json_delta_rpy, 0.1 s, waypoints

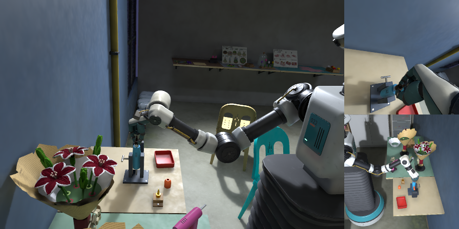R 629 -295 194, -1 1 -100, 74 -67 -1, 4, tips 16 33 124, 15 61 126, 6 43 71, -9 40 63, -21 39 57. Base. Camera 602 582 697, -12 -91 -39, -99 10 7

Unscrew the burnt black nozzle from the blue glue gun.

{"arm": {"position": {"x": 0.9, "y": -0.3, "z": 0.7}, "rotation": {"roll": 0.0, "pitch": -0.1, "yaw": 44.1}, "grip": 0.00, "thumb": {"thumb_x": 0.9, "thumb_y": 15.3, "thumb_z": -5.2}, "index": {"index_x": 3.4, "index_y": -18.2, "index_z": -6.1}, "middle": {"middle_x": 0.0, "middle_y": 0.1, "middle_z": -3.9}, "ring": {"ring_x": 0.0, "ring_y": 0.1, "ring_z": -3.6}, "little": {"little_x": 0.5, "little_y": 0.6, "little_z": -2.8}}, "base": {"forward": 0.0, "left": 0.2, "turn_left": 0.0}}
